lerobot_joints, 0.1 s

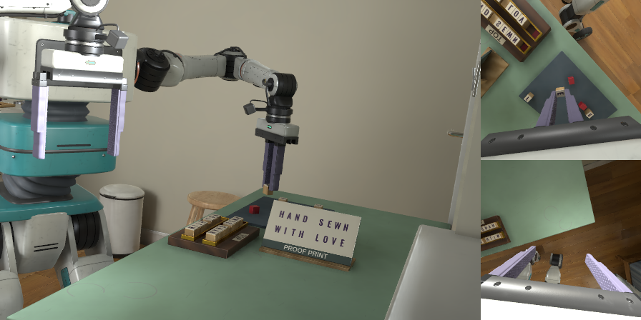R joints 110 37 -91 105 -71 96 -111, 417 -141 227, 0 0 -100, 0 -100 0, 128. L joints 54 101 -58 118 -87 84 -82, 311 471 96, 0 1 -100, -98 19 1, 21. Torso joints 301. Base. Camera 1331 -632 418, -71 68 -17, 68 73 11
{"right_j1.pos": 110.5, "right_j2.pos": 36.9, "right_j3.pos": -91.2, "right_j4.pos": 105.1, "right_j5.pos": -71.2, "right_j6.pos": 96.5, "right_j7.pos": -110.9, "right_grip.pos": 100, "left_j1.pos": 53.6, "left_j2.pos": 100.5, "left_j3.pos": -58.1, "left_j4.pos": 118.5, "left_j5.pos": -87.0, "left_j6.pos": 83.9, "left_j7.pos": -81.6, "left_grip.pos": 16, "t1.pos": 301.0, "forward.pos": 0.0, "left.pos": 0.0, "turn_left.pos": 0.0}

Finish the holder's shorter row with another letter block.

{"right_j1.pos": 110.5, "right_j2.pos": 37.0, "right_j3.pos": -91.1, "right_j4.pos": 105.1, "right_j5.pos": -71.2, "right_j6.pos": 96.5, "right_j7.pos": -110.9, "right_grip.pos": 100, "left_j1.pos": 53.4, "left_j2.pos": 92.4, "left_j3.pos": -54.4, "left_j4.pos": 125.6, "left_j5.pos": -89.2, "left_j6.pos": 88.5, "left_j7.pos": -53.6, "left_grip.pos": 0, "t1.pos": 301.0, "forward.pos": 0.0, "left.pos": 0.0, "turn_left.pos": 0.0}
